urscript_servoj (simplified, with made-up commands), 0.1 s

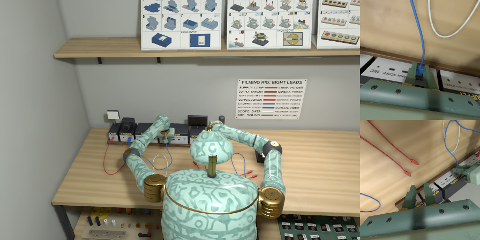R joints 108 9 -83 87 100 -83 110, 583 95 139, 34 39 -86, 2 91 42, 21. L joints 90 44 -64 75 97 -102 62, 687 339 64, 33 2 -94, -7 100 -1, 19. Torso joints 188. Base. Camera -769 -91 1262, 80 19 -57, 20 -98 -4
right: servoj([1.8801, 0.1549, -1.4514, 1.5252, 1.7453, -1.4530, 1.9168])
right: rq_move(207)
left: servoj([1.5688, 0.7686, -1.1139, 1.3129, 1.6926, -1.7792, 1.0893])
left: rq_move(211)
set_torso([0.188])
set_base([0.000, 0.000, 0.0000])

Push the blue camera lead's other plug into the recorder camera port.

right: servoj([1.8776, 0.1529, -1.4511, 1.5177, 1.7454, -1.4516, 1.9106])
left: servoj([1.5670, 0.7582, -1.1082, 1.2917, 1.6653, -1.7538, 1.0721])
left: rq_move(255)
set_base([0.000, 0.000, -0.0002])
